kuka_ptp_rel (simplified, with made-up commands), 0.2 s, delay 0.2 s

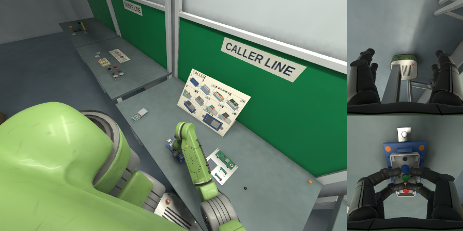R joints -50 4 35 70 137 128 26, 376 173 27, 5 11 -99, -94 35 -1, 13, tips 18 -14 130, 18 15 130, -18 8 131, -18 -8 131. L joints 93 -22 80 52 56 -143 137, 61 597 96, 0 0 -100, 99 -11 0, 126, tips 18 74 147, 18 -74 147, -18 -74 147, -18 74 147. Torso joints 705. Base. Camera 96 42 746, 53 32 -78, 52 -85 0

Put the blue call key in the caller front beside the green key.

R: GRIP(24.0)
R: SET_thumb({thumb_x 0.0, thumb_y -2.4, thumb_z 0.4})
R: SET_index({index_x 0.0, index_y 1.6, index_z 0.2})
